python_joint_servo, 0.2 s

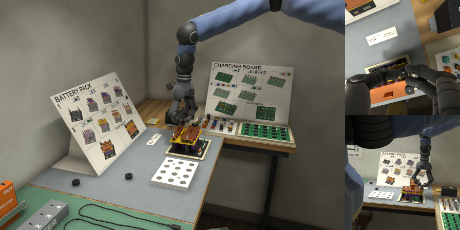R joints 115 53 -129 106 -67 9 -108, 729 -417 887, 1 2 -100, -38 -92 -2, 12, tips 0 -19 158, 15 15 159, -15 18 160. Torso joints 661. Base. Camera 459 615 1320, 27 -90 -35, -96 -30 1
arm.servo_j([2.007, 0.933, -2.250, 1.848, -1.174, 0.160, -1.885])
arm.gripper.move(0.012)
arm.move_thumb(0.000, -0.019, 0.158)
arm.move_index(0.015, 0.015, 0.159)
arm.move_middle(-0.015, 0.018, 0.160)
torso.move(0.661)
base.move(0.000, 0.000, 0.000)

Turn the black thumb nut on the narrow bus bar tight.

arm.servo_j([1.981, 0.945, -2.211, 1.845, -1.196, 0.148, -1.463])
arm.gripper.move(0.000)
arm.move_thumb(0.000, -0.014, 0.156)
arm.move_index(0.015, 0.012, 0.158)
arm.move_middle(-0.015, 0.012, 0.158)
